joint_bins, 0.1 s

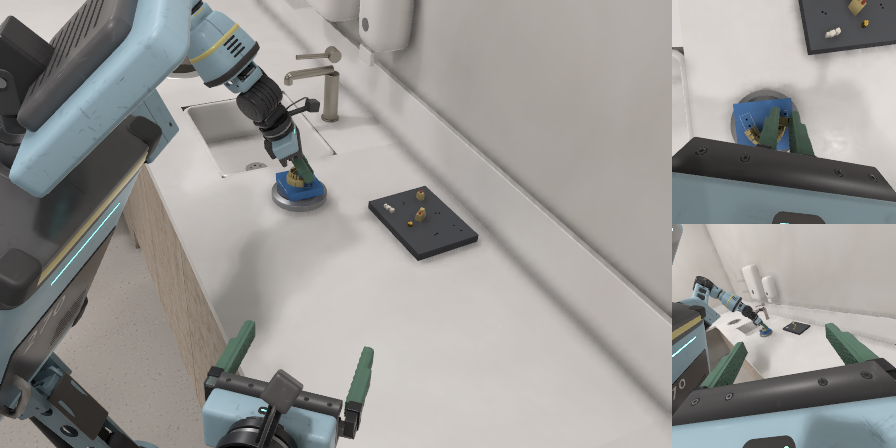R joints 76 38 -15 104 -59 72 -36, 488 -151 400, 3 100 -7, 100 -3 1, 110. L joints 52 123 -76 119 67 -14 -134, 288 628 75, 45 17 -88, 34 -94 -1, 15. Torso joints 414. Base. Camera 604 -612 917, -16 78 -61, 97 23 5

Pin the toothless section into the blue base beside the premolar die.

128 128 128 128 128 128 128 255 129 127 127 128 126 128 129 0 128 128 128 128
